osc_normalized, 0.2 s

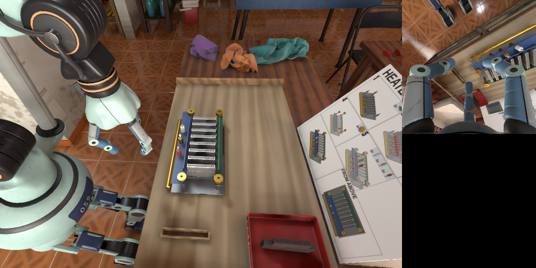R 306 10 216, 1 0 -100, 87 49 0, 60, tips 0 -38 146, 32 19 147, -33 19 146. Base. Camera 488 -250 566, -6 63 -77, 100 5 -3

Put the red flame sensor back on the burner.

done
